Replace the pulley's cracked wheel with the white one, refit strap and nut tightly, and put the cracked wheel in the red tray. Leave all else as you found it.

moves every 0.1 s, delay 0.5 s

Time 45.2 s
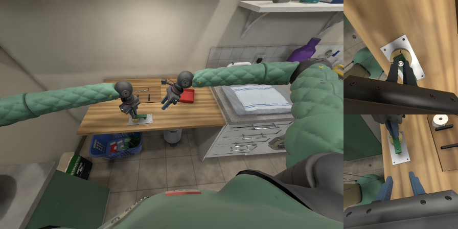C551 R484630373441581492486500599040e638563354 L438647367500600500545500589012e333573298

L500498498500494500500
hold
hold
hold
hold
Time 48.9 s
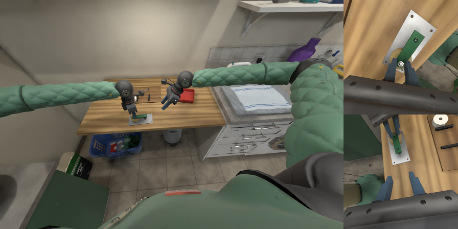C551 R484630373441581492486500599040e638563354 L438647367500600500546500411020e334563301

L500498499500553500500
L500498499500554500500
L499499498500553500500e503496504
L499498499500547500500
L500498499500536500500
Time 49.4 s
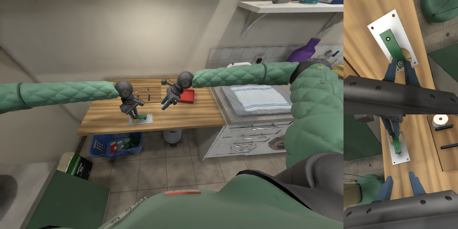C551 R484630373441581492486500599040e638563354 L438648367500600500442500418020e334560302

L500499499500523500500
L499499499500510500500
L499499499
hold
L500499498500500500480
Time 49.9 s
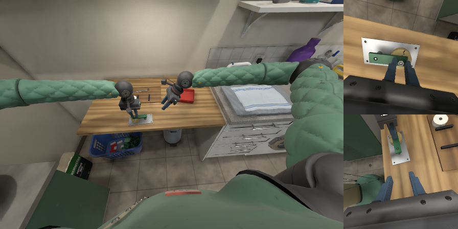C551 R484630373441581492486500599040e638563354 L438647367500600500400500501020e335555303

hold
hold
hold
L500499499501492500500
L500499499501477500500e503503503
L500499499500463499500
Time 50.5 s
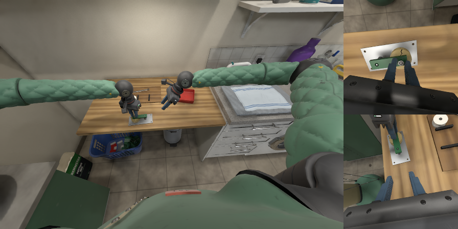C551 R484630373441581492486500599040e638563354 L438647367500600500402500522020e335555303

L500499499500454499500
L499499499500449500500e501510501
L500499499500447500500
L500499499500446500500e501509501
L500499499500447500500
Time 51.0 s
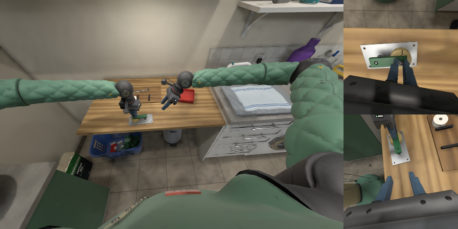C551 R484630373441581492486500599040e638563354 L438647367499600500401499513012e335555303

L500499499500447500500
L500499499500447500500e500509500
L500499499500446500500
L500499499500448500500
L500499499500447500500e503509502
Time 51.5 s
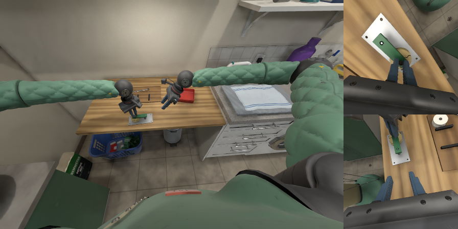C551 R484629373441581492486500599040e638563354 L438647367500600500435500424012e335558302

L500499499500447500500
L500498499500448500500
L500498499500447500500
L500498499500447500500e503508502
L500498499500447500500
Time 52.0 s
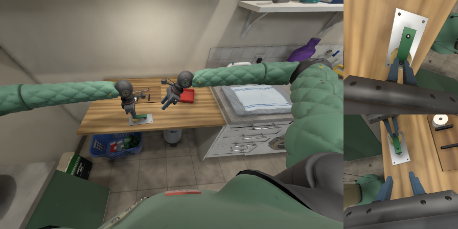C551 R484630373441581492486500599040e638563354 L438647367500600500529500404012e334563301

L500498499500448501500
L499498499500447501500e502510501
L499498499500446500500
L500498499500446500500
L500498499500448500500e502508501
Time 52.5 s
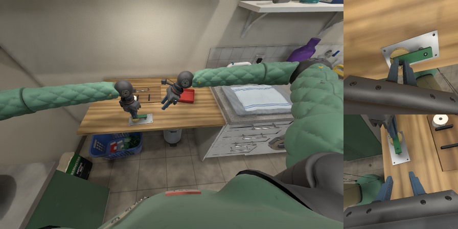C551 R484630373441581492486500599040e638563354 L438647367500600500596500472012e334566300

L500498499500447500500
L499498499500448500500
L500498498500447500500
L500498498500452500500e503510501
L500499499500464500500
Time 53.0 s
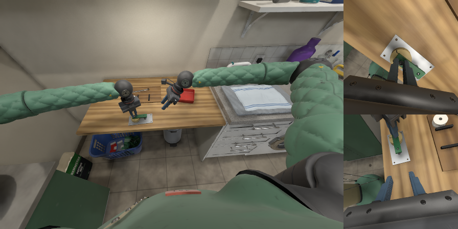C551 R484630373441581492486500599040e638563354 L438647367500600500576500565012e333571298

L500499499500477500500
L500499499500489500500
hold
hold
L500499499500501500510
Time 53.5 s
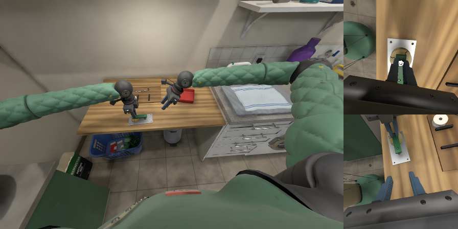C551 R484630373441581492486500599040e638563354 L438647367500600500491500600012e333576297

L500499499500501500508
L500499499500500500500
hold
L499498499500502500500
L499498499500515500500
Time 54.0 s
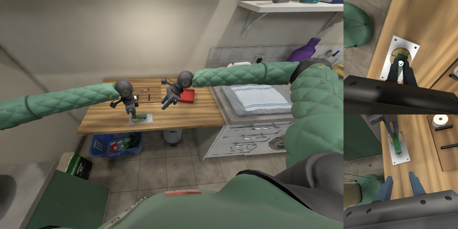C551 R484630373441581492486500599040e638563354 L438647367500600500470500595012e334577297

L499499499500531500500e502495504
L500499498500543500500
L500498499500549500500e502492505
L500499499500553499500
L500499499500554499500e502491505
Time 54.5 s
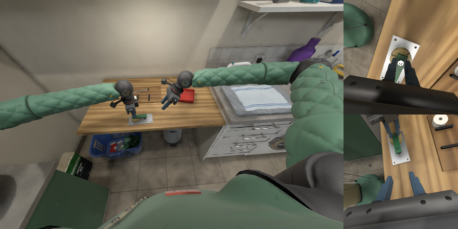C551 R484630373441581492486500599040e638563354 L438647367500600500471500596020e334577297

L500499498500552500500
L500498499501553500500
L500498499501553500500
L499499499500553500500e503493505
L499499499500553500500
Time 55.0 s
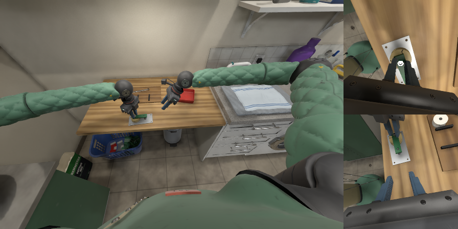C551 R484630373441581492486500599040e638563354 L438647367500600500548500588020e333573298

L500498499500554500500
L500499498500553500500e503493505
L500499499500554499500
L500499499500554499500
L499499499500553500500e502494504
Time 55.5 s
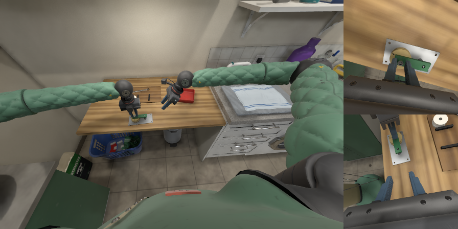C551 R484630373441581492486500599040e638563354 L438647367500600500600500510020e334568299

L499498499501553500500
L500498499500553500500
L500499498500552500500e505495506
L500499499500552500500
L499499499500552500500
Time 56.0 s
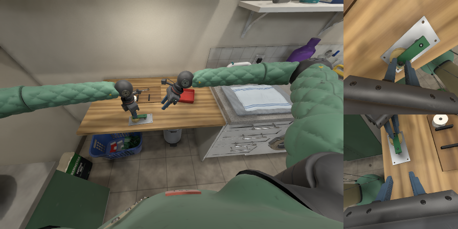C551 R484630373441581492486500599040e638563354 L438647367500600500562500422020e334564300

L499499499500553500500e504495505
L499498499500553499500
L500498499500553499500e504493505
L500500498500552500500
L500499499501551500500
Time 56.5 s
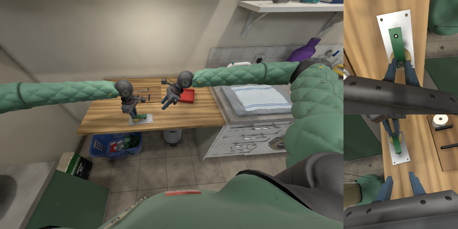C551 R484630373441581492486500599040e638563354 L438647367500600500468500405020e334560302

L499499499500543500500
L499499499500530500500
L500499499500516500500
hold
hold
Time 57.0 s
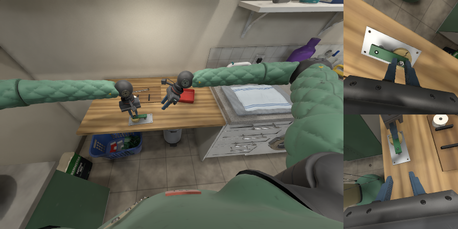C551 R484630373441581492486500599040e638563354 L438647367500600500406500465020e335555303

L499498498500500500480
hold
hold
L500499499
L500499499500497500500
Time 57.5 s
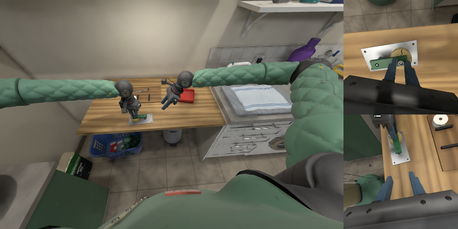C551 R484630373441581492486500599040e638563354 L438647367500600500402500522020e335555303

L500499499500484500500e502501503
L500499499500469500500
L500499499500458500500
L500499499500451500500
L500499499500448500500e501509501
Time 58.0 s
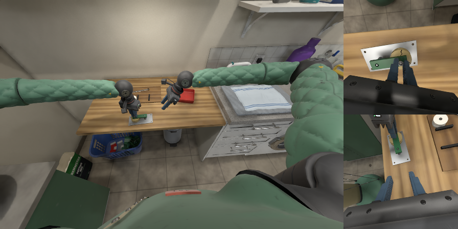C551 R484630373441581492486500599040e638563354 L438647367500600500402500522012e335555303

L500499499501447500500
L500499499500447500500
L500499499500447500500e501508501
L500499499500447500500
L500499499500446500500
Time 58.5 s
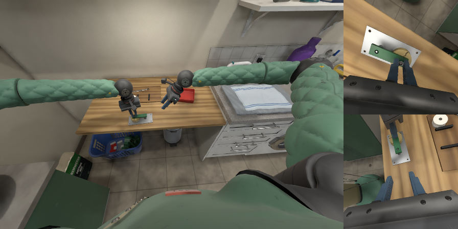C551 R484629373441581492486500599040e638562354 L438646367500600500407500463012e335556302

L500499499500446500500
L500499499500447500500e501508501
L500499499500447500500
L500499499500448500500
L500499499500447500500
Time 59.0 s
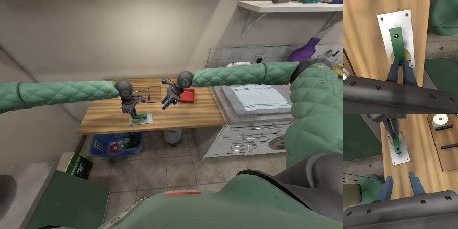C551 R484630373441581492486500599040e638563354 L438647367500600500489500401012e334560301

L500499499500447500500e502509501
L500499499500447500500
L500499499500447500500
L500499499500448500500e502510501
L500499499500448500500
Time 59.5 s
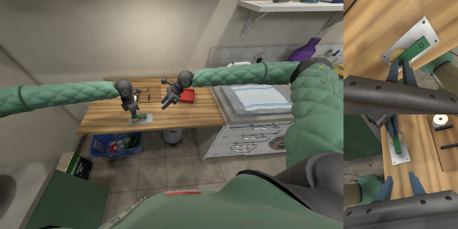C551 R484629373441581492486500599040e638563354 L438646367500600500578500437012e334564300

L500499499500447500500
L500499499500447500500e503511501
L500499498500447500500
L500499499500447500500e503511501
L500499499500447500500
